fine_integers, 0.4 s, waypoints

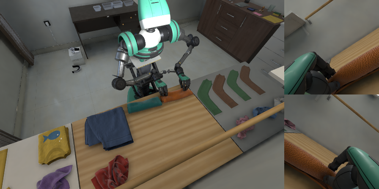R 420 -54 842, 67 -2 -74, 74 -13 66, 7, tips 18 31 125, 21 53 126, 9 52 127, -13 48 122, -28 49 109. L 455 116 841, 64 -21 -74, -73 13 -67, 8, tips 18 -30 125, 22 -54 127, 3 -52 128, -12 -46 121, -28 -49 110. Base. Camera 903 -583 1738, -52 31 -80, 51 86 1
42049,-5428,84200,19212,16778,7169,719,1818,3055,12486,2093,5324,12649,892,5224,12742,-1274,4808,12171,-2761,4918,10926,45460,11642,84135,-16407,20305,-8513,810,1766,-2993,12474,2180,-5372,12665,329,-5232,12807,-1195,-4636,12097,-2762,-4885,10960,0,0,0

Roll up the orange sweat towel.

42297,-5443,84098,19213,16754,7173,8,1940,6942,10704,1894,2930,11519,509,3831,11975,-1155,4403,11942,-2750,4942,10925,45746,11623,83956,-16416,20304,-8520,43,1949,-6871,10709,1831,-2780,11441,516,-3680,11945,-1140,-4373,11965,-2758,-4918,10957,-11,2,-1
